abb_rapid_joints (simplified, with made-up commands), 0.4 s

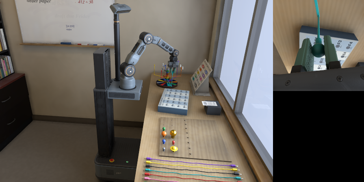R joints -32 28 96 0 56 -71, 466 252 212, 0 0 -100, 98 22 0, 22. Torso joints 573. Base. Camera 350 -1809 896, -10 91 -40, 99 12 1
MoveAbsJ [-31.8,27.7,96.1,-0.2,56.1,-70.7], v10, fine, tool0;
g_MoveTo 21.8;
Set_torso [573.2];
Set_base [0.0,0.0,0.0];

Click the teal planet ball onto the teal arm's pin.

MoveAbsJ [-31.6,27.4,96.0,-0.2,56.5,-70.8], v10, fine, tool0;
g_MoveTo 34.6;
